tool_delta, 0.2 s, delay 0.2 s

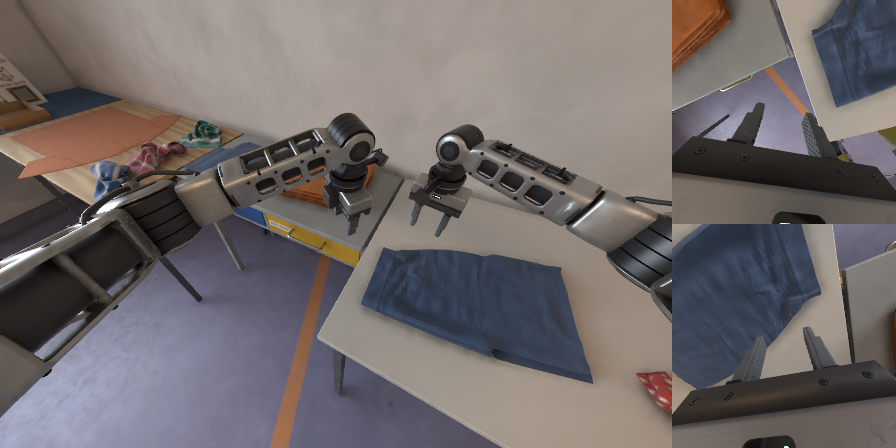R 222 409 391, 0 100 0, -81 0 59, 51. L 20 372 374, -1 99 15, 43 14 -89, 53. Base. Head 0 46. Camera 1353, 0 72 70, 100 0 0

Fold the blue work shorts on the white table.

R510519517500500490503 L492546521494496466504
